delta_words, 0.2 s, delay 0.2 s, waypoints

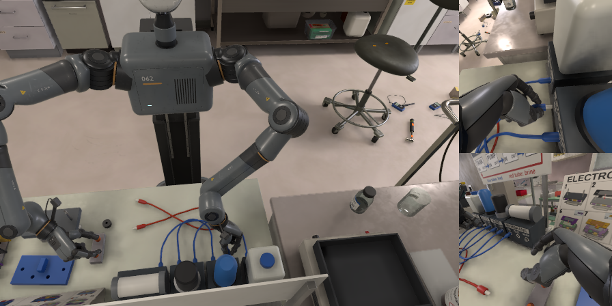R -390 984 373, 62 74 27, 40 0 -92, 19, tips 26 20 124, 26 72 125, 6 40 65, -13 38 59. L 52 1023 381, -17 87 -47, -81 -40 -43, 0, tips 21 -40 123, 25 -65 126, 6 -40 65, -13 -38 59. Base. Camera 1937, 5 78 62, 100 -6 0

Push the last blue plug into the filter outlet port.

R right 0 cw 1 close 1t500500500i500500500m500500500r500500500 L right 1 near 8t503484493i499514496m500501501r500500501
